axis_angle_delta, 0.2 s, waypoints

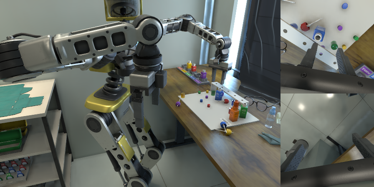R 282 -370 287, 0 0 -100, 0 100 0, 110. L 431 329 116, 0 0 -100, -89 46 1, 44. Base. Camera 451 -810 569, -36 82 -44, 92 38 -3

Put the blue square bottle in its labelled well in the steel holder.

right position: 0.0 0.0 0.0
left position: 1.2 -2.8 -0.4; rotation: -0.06 -0.03 -1.00 7.5
base: 0.0 0.0 0.0
